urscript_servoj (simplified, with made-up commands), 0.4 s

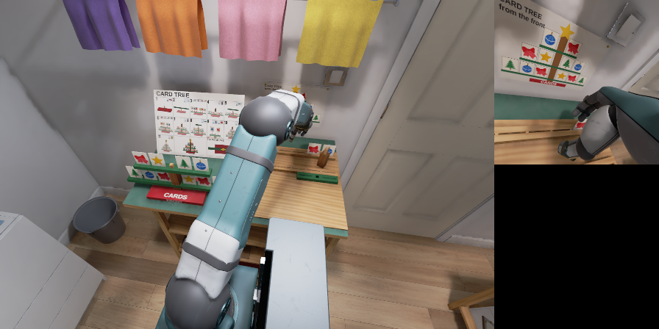R joints 107 47 78 15 22, -121 -693 1013, 20 -14 -97, -57 -82 0, 50, tips 15 14 124, 21 79 126, 4 79 125. Torso joints 699. Base. Head -80 47. Camera -47 94 1650, 12 -67 -73, -98 -17 0
servoj([1.8635, 0.8276, 1.3564, 0.2683, 0.3921])
rq_move(122)
set_thumb([0.015, 0.014, 0.124])
set_index([0.021, 0.079, 0.126])
set_middle([0.004, 0.079, 0.125])
set_torso([0.699])
set_base([0.000, 0.000, 0.0000])
set_head([-1.3964, 0.8207])

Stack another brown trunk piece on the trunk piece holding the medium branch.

servoj([1.8610, 0.8264, 1.3584, 0.2674, 0.3932])
rq_move(121)
set_index([0.021, 0.080, 0.125])
set_base([-0.104, 0.000, 0.0055])
